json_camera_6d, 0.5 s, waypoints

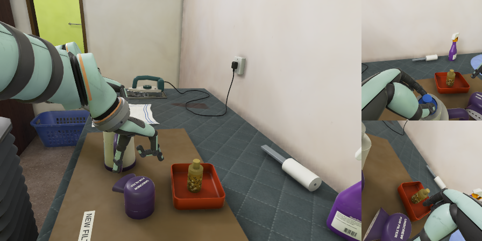R -84 85 447, -6 92 38, 86 -15 49, 58, tips 13 -9 104, 13 87 105, 6 37 62. L -174 -27 592, 25 93 -27, -90 12 -43, 9, tips 15 -25 104, 14 -54 105, 6 -38 53. Base. Camera 398, 5 -92 -38
{"right": {"position": [-0.084, 0.085, 0.447], "rotation": [-0.505, -0.355, 0.787, 0.861, -0.149, 0.486], "gripper": 0.058, "thumb": [0.013, -0.009, 0.104], "index": [0.013, 0.087, 0.105], "middle": [0.006, 0.037, 0.062]}, "left": {"position": [-0.174, -0.027, 0.592], "rotation": [0.364, -0.345, -0.865, -0.897, 0.122, -0.426], "gripper": 0.009, "thumb": [0.015, -0.025, 0.104], "index": [0.014, -0.054, 0.105], "middle": [0.006, -0.038, 0.053]}, "base": [0.000, 0.000, 0.000]}

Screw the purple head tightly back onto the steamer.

{"right": {"position": [-0.085, 0.088, 0.448], "rotation": [-0.505, -0.354, 0.787, 0.861, -0.149, 0.486], "gripper": 0.058, "thumb": [0.013, -0.009, 0.104], "index": [0.013, 0.087, 0.105], "middle": [0.006, 0.036, 0.062]}, "left": {"position": [-0.200, -0.057, 0.617], "rotation": [0.355, -0.524, -0.774, -0.847, 0.169, -0.503], "gripper": 0.045, "thumb": [0.013, 0.002, 0.104], "index": [0.013, -0.081, 0.105], "middle": [0.005, -0.037, 0.061]}, "base": [0.000, 0.000, 0.000]}
